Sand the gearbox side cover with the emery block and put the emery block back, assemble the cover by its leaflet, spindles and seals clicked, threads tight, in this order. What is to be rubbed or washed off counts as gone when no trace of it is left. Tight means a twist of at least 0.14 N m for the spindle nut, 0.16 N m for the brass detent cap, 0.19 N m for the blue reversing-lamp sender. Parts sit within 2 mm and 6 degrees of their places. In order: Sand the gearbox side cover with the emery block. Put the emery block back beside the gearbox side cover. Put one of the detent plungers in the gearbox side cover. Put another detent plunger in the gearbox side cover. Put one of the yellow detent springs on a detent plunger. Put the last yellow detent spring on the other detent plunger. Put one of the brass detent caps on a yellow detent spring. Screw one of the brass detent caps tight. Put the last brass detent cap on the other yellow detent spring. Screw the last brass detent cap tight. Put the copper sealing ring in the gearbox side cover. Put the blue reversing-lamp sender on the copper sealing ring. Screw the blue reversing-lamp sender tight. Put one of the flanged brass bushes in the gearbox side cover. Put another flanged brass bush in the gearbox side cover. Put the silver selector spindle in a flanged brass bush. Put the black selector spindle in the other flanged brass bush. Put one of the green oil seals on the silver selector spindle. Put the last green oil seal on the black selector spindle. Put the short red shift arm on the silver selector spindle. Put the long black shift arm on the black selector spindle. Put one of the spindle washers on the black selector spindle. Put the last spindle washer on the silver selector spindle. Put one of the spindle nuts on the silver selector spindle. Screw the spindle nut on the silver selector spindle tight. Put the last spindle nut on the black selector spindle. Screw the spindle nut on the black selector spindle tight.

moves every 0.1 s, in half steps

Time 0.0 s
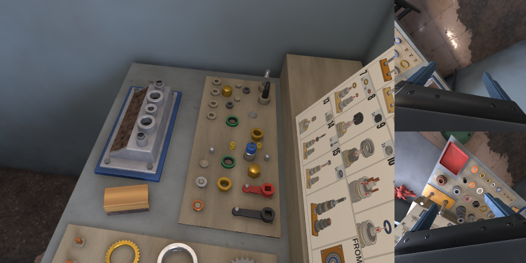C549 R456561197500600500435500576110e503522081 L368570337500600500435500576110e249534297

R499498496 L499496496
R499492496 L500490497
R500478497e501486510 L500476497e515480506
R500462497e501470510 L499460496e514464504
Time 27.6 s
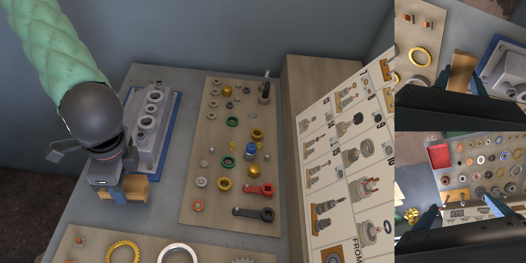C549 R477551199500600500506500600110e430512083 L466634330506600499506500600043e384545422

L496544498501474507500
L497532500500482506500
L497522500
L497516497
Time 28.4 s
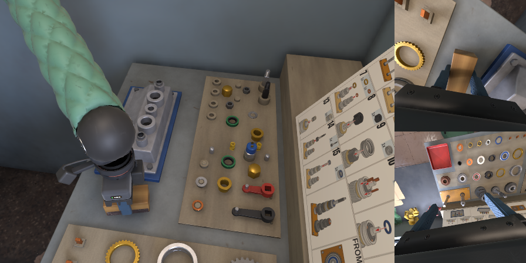C549 R477550199500600500506500600110e429512083 L465646330500600500489500599043e389547421

hold
L499498498500500500513
hold
hold
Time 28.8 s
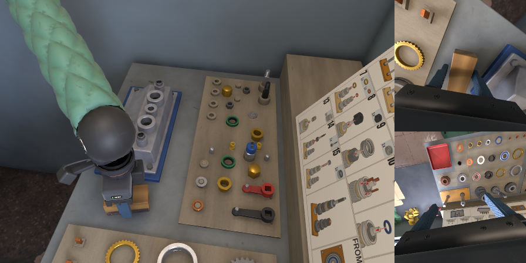C549 R477550199500600500506500600110e430512083 L465646330500600500488500599056e389547421

hold
L499494498
L499474498
L496456498
L496454498
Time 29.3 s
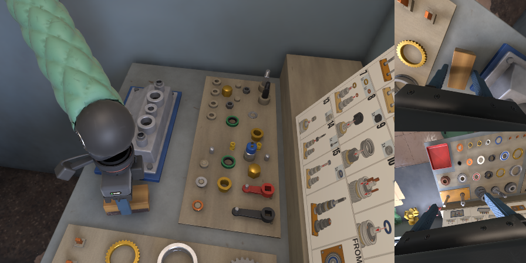C549 R477551199500600500506500600110e429512083 L465641330500600500488500599056e388546421

L499464498
L499480498
L499492498
hold
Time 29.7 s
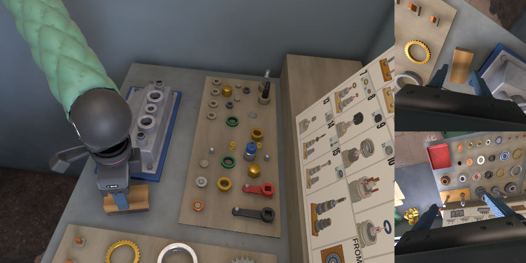C549 R477550199500600500506500600110e429512083 L465637330500600500488500599056e386545422

hold
L521494506502502499466e522494492
L546490514502504499500e534490487
L569488523500508500500e543488482
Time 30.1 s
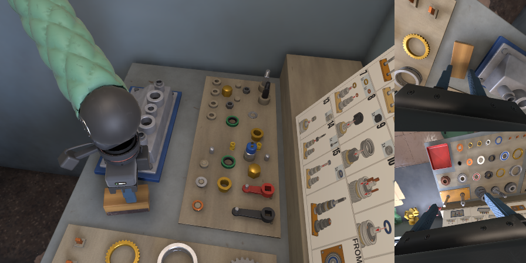C549 R477550199500600500506500600110e429511083 L470636332500600500490500599027e389544421

L583490530500508500500e549492480
L594486534500508500500e552492478
L596486534500510500500e559490474
L596484534502510499500e556492474
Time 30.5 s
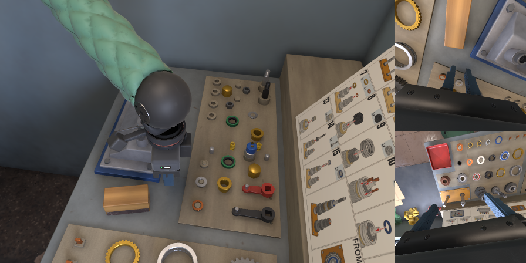C549 R477551199500600500506500600110e430512083 L490635339499600500496500600022e398542417

L592484532500508497500e561494470
L592488532502510499500e560496468
L592486532502510499500e564494464
L594486534502508499500e563500463
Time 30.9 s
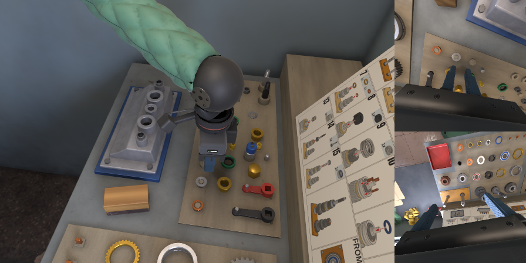C549 R477551199500600500506500600110e429512083 L511632346500600500504500600022e408541412

L594484534500508500500e562496461
L594486534499510498500e569498455
L589486532500510497500e566506455
L585488530502508499500e568510451
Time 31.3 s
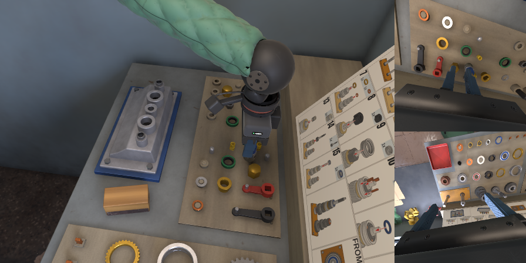C549 R477551199500600500506500600110e429511083 L532630354500600499511501599022e420540404

L577496527502508499500e565512450
L551506517
L523512509
L505510503
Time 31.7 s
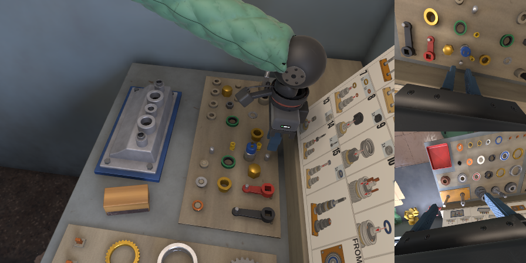C549 R477551199500600500506500600110e429511083 L544631359499600500514501599022e427541399

hold
hold
hold
hold
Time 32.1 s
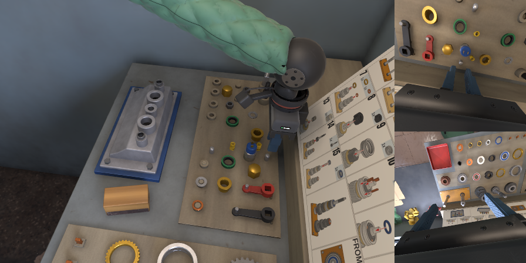C549 R477550199500600500506500600110e429511082 L544632359500600500514500599022e428541398

hold
hold
hold
L497512500
L497532500
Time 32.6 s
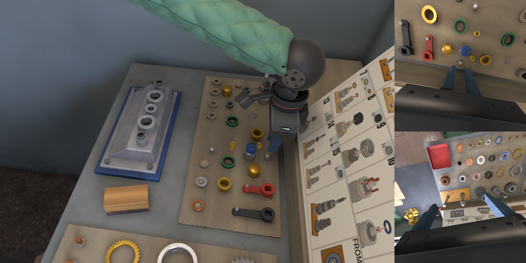C549 R477550199500600500506500600110e429511083 L544633359500600500514500599022e428542398

L497544500
L496546501e523522481
L497534500
L496520498
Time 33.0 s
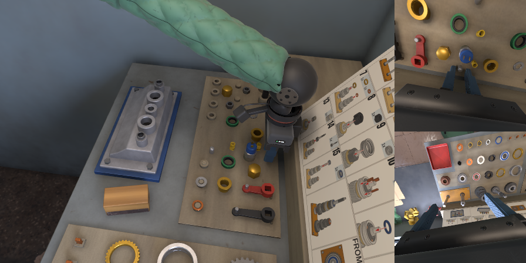C549 R477551199500600500506500600110e429511083 L544643359500600500514500599022e429545397

L496506498
L497498500
hold
hold
L499496498500502500495
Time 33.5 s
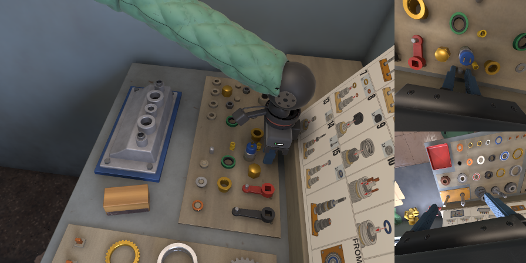C549 R477550199500600500506500600110e429511082 L544645359500600500514500599022e429546397

hold
hold
L496496498500498500495
hold
